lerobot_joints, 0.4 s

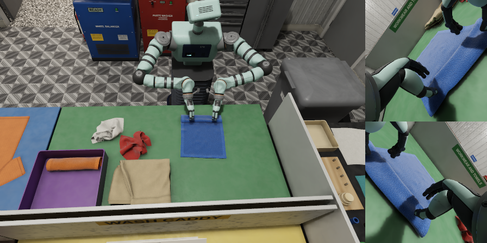R joints 79 46 -69 116 60 -100 112, 547 -60 848, 18 0 -98, 98 11 18, 38, tips 13 14 105, 18 65 106, 4 65 106. L joints 91 56 -84 118 57 -80 109, 553 90 845, 17 -1 -98, -96 20 -17, 38, tips 12 -14 105, 18 -65 105, 3 -65 106. Torso joints 162. Base. Camera 1370 -212 1953, -58 7 -81, 6 100 5
{"right_j1.pos": 79.4, "right_j2.pos": 46.5, "right_j3.pos": -68.8, "right_j4.pos": 116.5, "right_j5.pos": 60.3, "right_j6.pos": -99.7, "right_j7.pos": 112.2, "right_grip.pos": 48, "right_thumb_x.pos": 12.8, "right_thumb_y.pos": 14.0, "right_thumb_z.pos": 104.6, "right_index_x.pos": 17.9, "right_index_y.pos": 64.8, "right_index_z.pos": 105.5, "right_middle_x.pos": 3.6, "right_middle_y.pos": 65.1, "right_middle_z.pos": 105.7, "left_j1.pos": 90.8, "left_j2.pos": 56.2, "left_j3.pos": -84.4, "left_j4.pos": 118.0, "left_j5.pos": 56.9, "left_j6.pos": -79.9, "left_j7.pos": 108.8, "left_grip.pos": 47, "left_thumb_x.pos": 12.5, "left_thumb_y.pos": -14.2, "left_thumb_z.pos": 104.8, "left_index_x.pos": 17.6, "left_index_y.pos": -64.8, "left_index_z.pos": 105.4, "left_middle_x.pos": 3.1, "left_middle_y.pos": -64.9, "left_middle_z.pos": 105.5, "t1.pos": 162.5, "forward.pos": 0.0, "left.pos": 0.0, "turn_left.pos": 0.0}

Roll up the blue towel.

{"right_j1.pos": 76.4, "right_j2.pos": 45.7, "right_j3.pos": -71.3, "right_j4.pos": 122.3, "right_j5.pos": 52.1, "right_j6.pos": -106.0, "right_j7.pos": 119.0, "right_grip.pos": 60, "right_thumb_x.pos": 12.5, "right_thumb_y.pos": 9.2, "right_thumb_z.pos": 104.7, "right_index_x.pos": 17.9, "right_index_y.pos": 69.3, "right_index_z.pos": 105.6, "right_middle_x.pos": 3.5, "right_middle_y.pos": 68.7, "right_middle_z.pos": 105.7, "left_j1.pos": 87.7, "left_j2.pos": 56.5, "left_j3.pos": -86.1, "left_j4.pos": 124.5, "left_j5.pos": 47.0, "left_j6.pos": -86.5, "left_j7.pos": 117.6, "left_grip.pos": 59, "left_thumb_x.pos": 12.4, "left_thumb_y.pos": -10.4, "left_thumb_z.pos": 104.8, "left_index_x.pos": 17.6, "left_index_y.pos": -69.0, "left_index_z.pos": 105.5, "left_middle_x.pos": 3.1, "left_middle_y.pos": -68.2, "left_middle_z.pos": 105.6, "t1.pos": 163.3, "forward.pos": 0.0, "left.pos": 0.0, "turn_left.pos": 0.0}
